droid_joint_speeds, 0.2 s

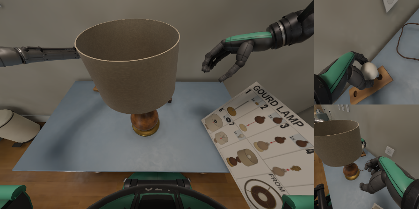R joints 96 80 -75 116 126 -63 9, 418 -177 347, -34 47 -81, 82 57 -1, 47, tips 15 16 124, 21 78 125, 4 78 125, -13 78 122, -27 80 110. L joints 108 42 -122 74 93 -31 19, 667 233 136, 0 0 -100, -96 29 -1, 49, tips 15 -13 124, 24 -78 125, 7 -76 125, -10 -43 56, -22 -42 51. Torso joints 227. Base. Head 0 45. Camera 142 0 549, 60 0 -80, 0 -100 0

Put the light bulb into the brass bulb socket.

[-0.01, 0.00, -0.01, 0.00, 0.00, 0.01, -0.01, 0.51, 0.000, 0.000, 0.000, 0.000, 0.000, 0.000, 0.000, 0.000, 0.000, 0.000, 0.000, 0.000, 0.000, 0.000, 0.000, 0.43, -0.08, -0.05, 0.15, -0.11, -0.37, 0.58, 0.64, 0.000, 0.000, 0.000, 0.000, 0.000, 0.000, 0.000, 0.000, 0.000, 0.000, 0.000, 0.000, 0.000, 0.000, 0.000, 0.005, 0.000, 0.000, 0.00, 0.00, 0.00]
